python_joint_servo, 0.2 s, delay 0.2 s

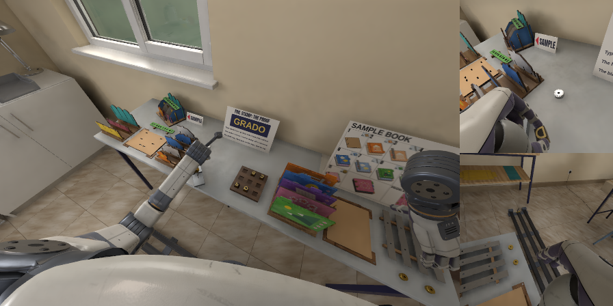R joints -22 119 4 139 -90 93 34, 298 -431 1007, 30 -27 -92, -86 -49 -14, 96, tips 15 -12 123, 21 106 124, 4 106 125, -13 107 122, -28 104 102. L joints 17 18 -24 105 -8 -85 81, 579 207 834, 26 -22 -94, -65 -76 0, 7, tips 16 -31 124, 17 -61 125, 7 -45 62, -10 -43 56, -22 -42 51. Torso joints 720. Base. Head 10 50. Camera 126 13 1427, 63 11 -77, 17 -99 0
right.servo_j([-0.377, 2.071, 0.072, 2.419, -1.567, 1.618, 0.601])
right.gripper.move(0.096)
right.move_thumb(0.015, -0.012, 0.123)
right.move_index(0.021, 0.106, 0.124)
right.move_middle(0.004, 0.106, 0.125)
right.move_ring(-0.013, 0.107, 0.122)
right.move_little(-0.028, 0.104, 0.102)
left.servo_j([0.292, 0.315, -0.427, 1.824, -0.140, -1.488, 1.405])
left.gripper.move(0.007)
left.move_thumb(0.016, -0.031, 0.124)
left.move_index(0.017, -0.061, 0.125)
left.move_middle(0.007, -0.045, 0.062)
left.move_ring(-0.010, -0.043, 0.056)
left.move_little(-0.022, -0.042, 0.051)
torso.move(0.720)
base.move(0.000, 0.000, 0.000)
head.move(0.166, 0.874)

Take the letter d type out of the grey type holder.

left.servo_j([0.309, 0.395, -0.439, 1.779, 0.078, -1.292, 1.185])
left.gripper.move(0.000)
left.move_thumb(0.017, -0.046, 0.119)
left.move_index(0.018, -0.046, 0.120)
left.move_ring(-0.010, -0.042, 0.057)
left.move_little(-0.021, -0.042, 0.051)
head.move(0.164, 0.875)
